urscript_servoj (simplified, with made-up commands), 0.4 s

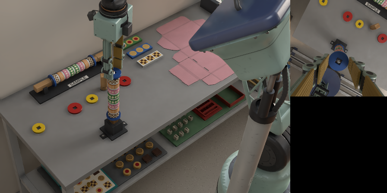R joints -11 21 120 1 39 -13, 622 113 334, 0 1 -100, 39 -92 -1, 55. Torso joints 151. Base. Camera -367 886 1463, 51 -48 -71, -65 -76 4
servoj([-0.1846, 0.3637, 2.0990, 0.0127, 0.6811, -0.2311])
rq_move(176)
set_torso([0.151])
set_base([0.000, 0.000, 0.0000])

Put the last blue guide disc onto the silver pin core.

servoj([-0.1897, 0.3749, 2.1093, -0.0018, 0.6574, -0.2149])
rq_move(157)
set_base([0.000, 0.000, 0.0001])
